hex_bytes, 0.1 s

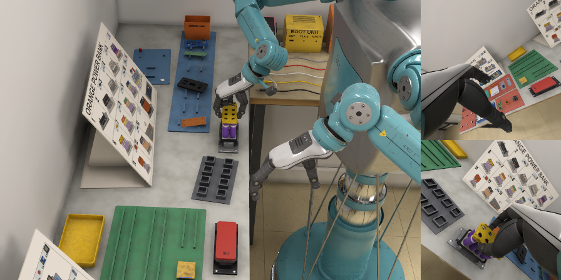R 63 1073 1291, 0 100 4, -100 0 3, 23, tips 16 20 124, 15 71 125, 7 45 63. L 150 818 770, 0 100 0, 99 0 16, 96, tips 15 12 123, 21 -106 124, 4 -106 125. Base. Camera 1997, 1 67 74, 100 -1 0

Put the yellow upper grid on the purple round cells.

8017FF82C800800800EAC800800800800800800800800800800800800800800800000800800800800800800800800800800800800
